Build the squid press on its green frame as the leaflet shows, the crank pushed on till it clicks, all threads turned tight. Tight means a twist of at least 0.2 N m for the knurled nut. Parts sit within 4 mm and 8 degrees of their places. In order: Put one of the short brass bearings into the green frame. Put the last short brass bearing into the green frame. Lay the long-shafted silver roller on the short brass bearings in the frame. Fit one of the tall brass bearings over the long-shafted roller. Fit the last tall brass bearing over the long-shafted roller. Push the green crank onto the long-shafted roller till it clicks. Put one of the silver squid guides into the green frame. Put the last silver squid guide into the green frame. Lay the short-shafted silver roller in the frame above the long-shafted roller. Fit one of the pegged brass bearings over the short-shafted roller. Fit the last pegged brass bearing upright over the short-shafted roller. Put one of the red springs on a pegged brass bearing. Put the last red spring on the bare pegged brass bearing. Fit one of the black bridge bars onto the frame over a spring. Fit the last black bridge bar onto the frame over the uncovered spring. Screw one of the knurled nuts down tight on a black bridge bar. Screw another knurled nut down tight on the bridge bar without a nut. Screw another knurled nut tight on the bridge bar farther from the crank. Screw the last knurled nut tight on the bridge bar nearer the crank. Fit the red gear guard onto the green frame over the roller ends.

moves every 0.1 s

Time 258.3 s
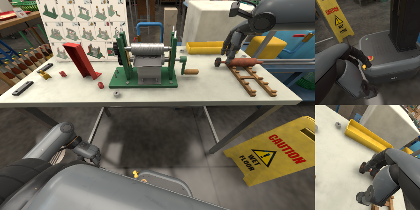C550 R573550356500600499526501597052t517512623i527581625m506581625r484581621e607497249 L417653276497591458400498505029t517485624i526423625m506456575r487460567e394588216 E514550

L551526500494516503500
L551524502495517503500
L552523504496517503500
L553522506496516504500
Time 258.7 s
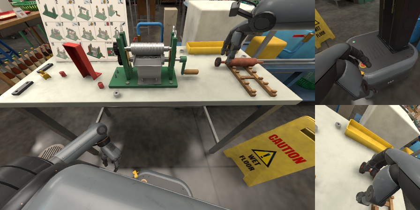C550 R573550356500600499526501597052t517512623i527581625m506581625r484581621e607497249 L441665277478586453406494533029t517485624i526423625m506456575r487460567e393595233 E514550

L553522507497516504500
L553522507497516504500e523526550
L553522506497516505500e530525551
L552521506497516505500e535522551
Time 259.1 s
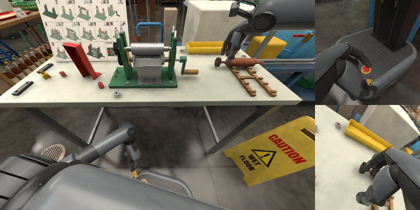C550 R573550356500600499526501597052t517512623i527581625m506581625r484581621e606497249 L460673280463581455415490552029t517485624i526423625m506456575r487460567e403607254 E514550

L551521505497516504500e540519549
L545519506498515504500e543515540
L536515504499511503500
L524510503500507502500
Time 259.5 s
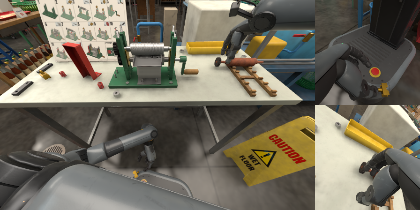C550 R573550356500600499526501597052t517512623i527581625m506581625r484581621e606497249 L480682283448576462430487570029t517485624i526423625m506456575r487460567e421614272 E514550

L512505501500504501500
R500500500
L501500500
hold
L499501500t500502500i500498500
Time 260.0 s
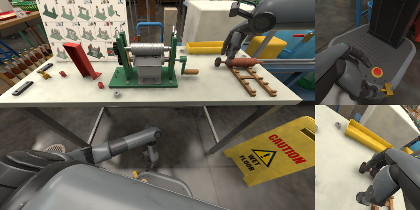C550 R573550356500600499526501597052t517512623i527581625m506581625r484581621e607497249 L482683283446576463432486572029t517485624i526423625m506456575r487460567e425615274 E514550

L496507498
L492514495
L488521493501501499500
L486525492
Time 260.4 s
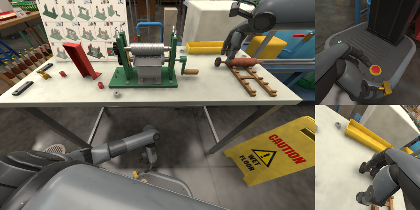C550 R574550356500600499526501597052t517512623i527581625m506581625r484581621e606497249 L479688282446576464432486572031t517486624i526421625m506456575r487460567e424615272 E514550

L485527492500501500500
L485526493500502500500
L488521494
L491516495501501499500
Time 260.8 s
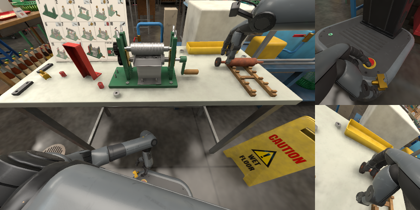C550 R574550356500600499526501597052t517512623i527581625m506581625r484581621e606497249 L473698279446576465434487574031t517486624i526421625m506456575r487460567e424616271 E514550

L495509497
hold
hold
hold
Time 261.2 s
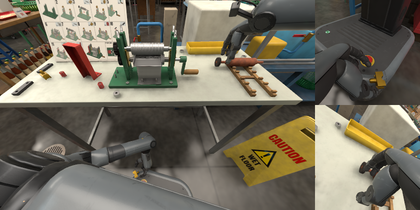C550 R574550356500600499526501597052t517512623i527581625m506581625r484581621e606497249 L471701278446577466434487574031t517486624i526421625m506456575r487460567e424616270 E514550

L496505498498500499500
L492510495497500499500
L491512494497500499500
L491511494498501499500
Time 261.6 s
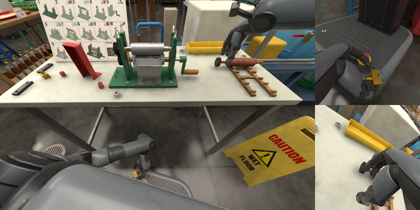C550 R574550356500600499526501597052t517512623i527581625m506581625r484581621e606497249 L468705276447576463434490574031t517486624i526421625m506456575r487460567e425616270 E514550

L493509496
L494507497
L497504498
hold
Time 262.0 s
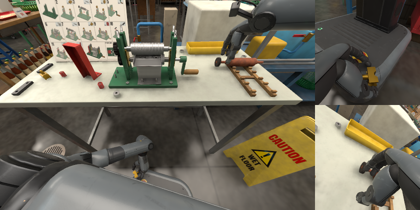C550 R574550356500600499526501597052t517512623i527581625m506581625r484581621e606497249 L466708275447576463434491575031t517486624i526421625m506456575r487460567e425616269 E514550

hold
Lt500497500i500503500
Lt500491500i499509500
Lt500488500i499512500
Lt500489500i499513500
Lt500490500i499507500
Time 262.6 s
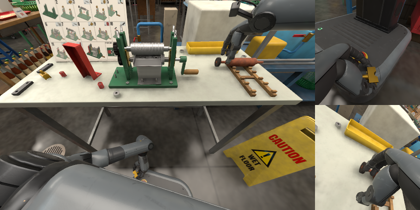C550 R574550356500600499526501597052t517512623i527581625m506581625r484581621e606497249 L466708275447576463434491575018t516478624i526430626m506456575r487460567e425616269 E514550

Lt501497499i500506498m500500499
Lt502489497i499514495m500500497r500500498
Lt503480494i498522492r500500497
Lt503479493i498520492m500500497r500500497
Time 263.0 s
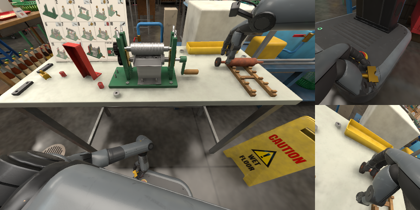C550 R574550356500600499526501597052t517512623i527581625m506581625r484581621e606497249 L466708275447577463434491575013t516475623i525435624m506456573r487460565e425616269 E514550

Lt503482495i499518494m500500497r500500497
Lt503490498i499512497m500500497r500500497
Lt502494500i499510498m500500497r500500497
Lm500500497r500500497
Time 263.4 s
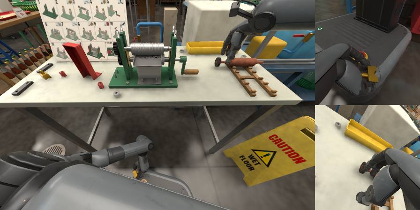C550 R574550356500600499526501597052t517512623i527581625m506581625r484581621e606497249 L466708275447576463434491575011t516474623i525435625m506456569r487460561e425616269 E514550

L500499500i499509497m500500497r500500497
L501493498t503491498m500500497r500499497
L502486497
L502481496m500499498r500499499
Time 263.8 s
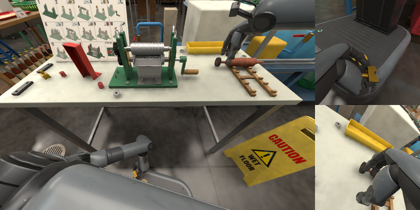C550 R574550356500600499526501597052t517512623i527581625m506581625r484581621e606497249 L467705274447577463435491575012t516474623i525435624m506456565r487459557e423616268 E514550

L502480496t502490498i499510497m500499498r500499499
L502482496t502488497i499512496r500498499
L502485497t502485496i499515495
L501491498t503483495i499517494
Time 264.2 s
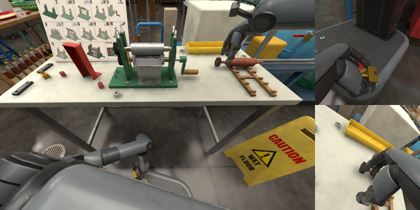C550 R574550356500600499526501597052t517512623i527581625m506581625r484581621e606497249 L468697273447577464434490575012t516473623i525435624m506455564r486457556e418614267 E514550

Lt503482495i498519493
Lt503480494i498522492
hold
L500498500
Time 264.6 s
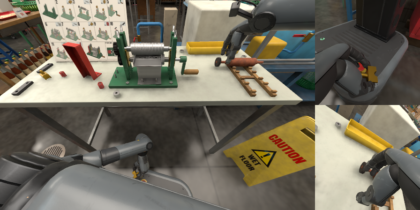C550 R574550356500600499526501597052t517512623i527581625m506581625r484581621e606497249 L468696272447577463434491575010t515472622i525436625m506455564r486457556e418614267 E514550

L499490501t505481495
L496480503
L490469506
L484461506500499500500
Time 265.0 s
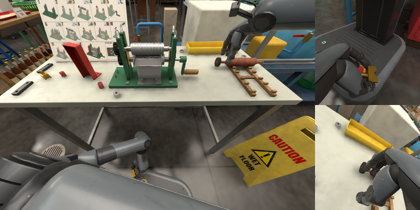C550 R574550356500600499526501597052t517512623i527581625m506581625r484581621e606497249 L466691273447577464434490575010t515472622i525436625m506455564r486457556e413612266 E514550

L478462505500494498500
L473468503501488497500
L468474502502484496500e464474474
L465477501502483495500
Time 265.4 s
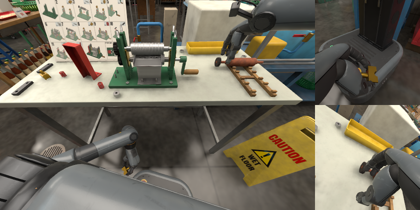C550 R574550356500600499526501597052t517512623i527581625m506581625r484581621e607497249 L455674275457580458423492564010t515472623i525436625m506455564r486457556e398602259 E514550

L463479499503483495500
L462481499504483496500
L462481498504483496500
L462480499504483496500
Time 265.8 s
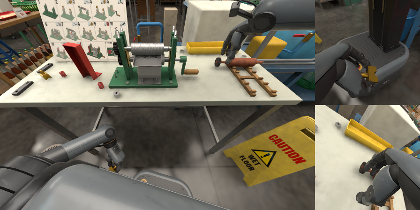C550 R574550356500600499526501597052t517512623i527581625m506581625r484581621e607497249 L439666275474585454409495542010t515472623i525436625m506455564r486457556e385586245 E514550

L462481500504483497500e487466466
L462481500504483497500
L463480501504483497500
L462479502505483498500
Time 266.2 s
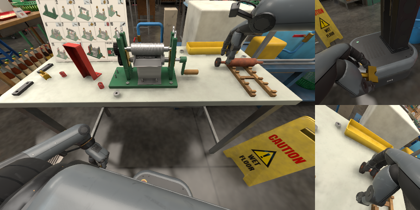C550 R574550356500600499526501597052t517512623i527581625m506581625r484581621e607497249 L424657275491589456401498517010t515472623i525436625m506455564r486457556e381572230 E514550

L461478503507485498500
L460476505509487499500e511494463
L458473506511488500500e520511460
L456471507513489501500e527524462
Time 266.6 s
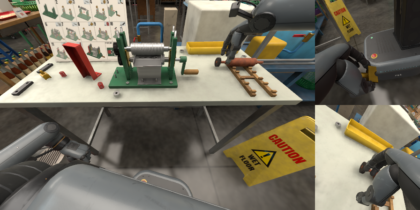C550 R574550356500600499526501597052t517512623i527581625m506581625r484581621e607497249 L409648277501594465400500498010t516472623i525436625m506455564r486457556e386570214 E514550

L456471508513490502500e524522474
L457471510513490502500
L458471512513491503500e511512492
L458470512514491504500e510516496
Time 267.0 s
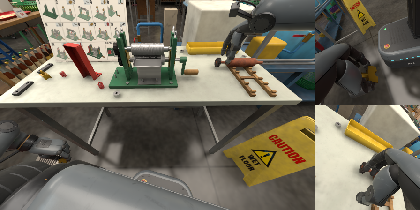C550 R574550356500600499526501597052t517512623i527581625m506581625r484581621e607497249 L390636281503599485402500482010t516472623i525436625m506455564r486457556e394577205 E514550

L459470511514491504500
L460470511513490504500
L461472512512490504500
L464475511511492504500
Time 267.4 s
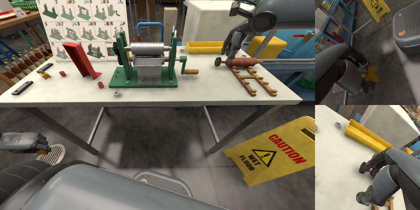C550 R574549356500600499526501597052t517512623i527581625m506581625r484581621e607497249 L370621287497600508406500466010t516472623i525436625m506455564r486457556e395579206 E514550

L473480508509494504500
L482486505506496503500
L491493503503498502500
hold
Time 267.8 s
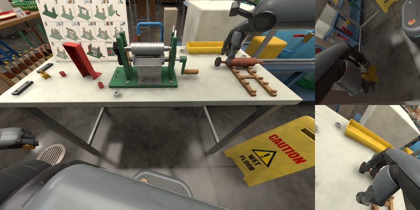C550 R574549356500600499526501597052t517512623i527581625m506581625r484581621e606497249 L362615290492598517408500460010t516472623i525436625m506455564r486457556e394579207 E514550

hold
hold
hold
R500497500e500496500 L501497499e500496499
R500492500e500492500 L501492499e500491499
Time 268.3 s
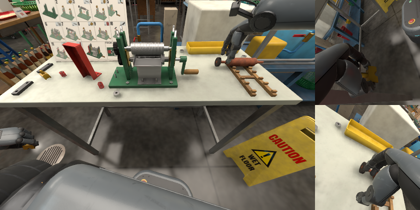C550 R574549356500600499526501597052t517512623i527581625m506581625r484581621e606497249 L362615290492598517408500460010t516472623i525436625m506455564r486457556e394579207 E514550

R500487499e500487500 L500487500e500486500
R500483499e500482500 L500482500e500482500
R500478500e500479500 L500477500e500479500
R500473500e500478500 L500473500e499477500
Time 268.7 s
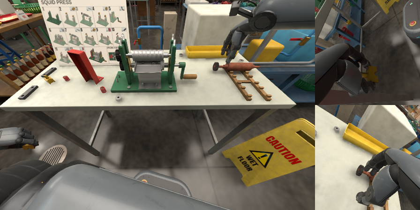C550 R573549356500600499526501597052t517512623i527581625m506581625r484581621e606496249 L362615290492598517408500460010t516472623i525436625m506455564r486457556e394578207 E514550

R501475500e500479500 L500474500t505481494i498522491e499478500
R501478500e500479500 L500477500e500479500
R500480500e500479500 L500479500e500479500
R500479500e500479500 L500479500e500479500
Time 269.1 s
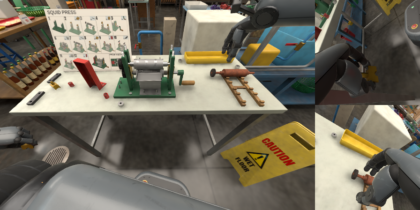C550 R574548356500600499526501597052t517512623i527581625m506581625r484581621e606497249 L362613290492598517408500460010t517472622i525435625m506455564r486457556e394579207 E514550

R500479500e500479500 L500478500e500479500
R500480500e500479500 L500479500e500479500
R500480499e500479500 L501480500e500479500
R500479499e500479500 L500479499e500479499
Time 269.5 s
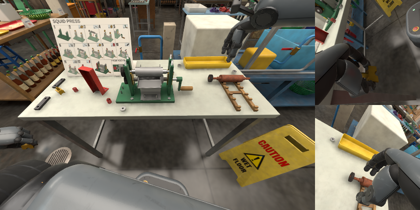C550 R573548356500600499526501597052t517512623i527581625m506581625r484581621e606496249 L362613290492598517408500460010t517472622i525435625m506455564r486457556e394578207 E514550

R500479500e500479500 L500479499e500479500
R500480500e500479500 L500479500e500480500
R501480500e500479500 L500479500e500479500
R501480500e500480500 L500479500e500479500
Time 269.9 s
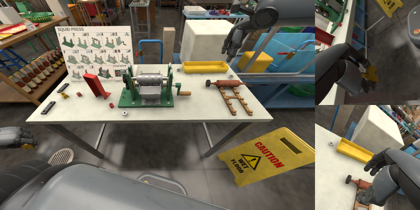C550 R574548356500600499526501597052t517512623i527581625m506581625r484581621e606497249 L362613290492598517408500460010t517472622i525435625m506455564r486457556e394579207 E514550

R500479500e500480500 L500479500e500480500
R500479500e500480500 L500479500e500480500
R500481500e500480500 L500480500e500480500
R500481500e500480500 L501480500e500480500
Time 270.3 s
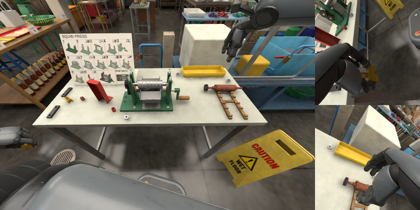C550 R574548356500600499526501597052t517512623i527581625m506581625r484581621e606496249 L362613290492598517408500460010t517472622i525436625m506455564r486457556e394578207 E514550

R500481500e500480500 L501481500e500480500
R500483500e501481500 L500483500e501481500
R500489499e501483500 L500488499e501484500
R501494500 L500494500t503482495e501491500
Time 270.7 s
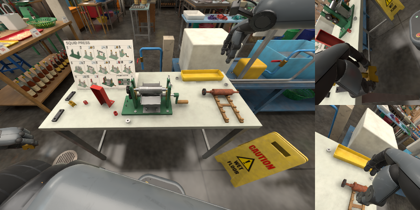C550 R573550356500600499526501597052t517512623i527581625m506581625r484581621e607497249 L362615290492598517408500460010t517472622i525436625m506455564r486457556e394579207 E514550

R501498500 L500498500
hold
hold
hold
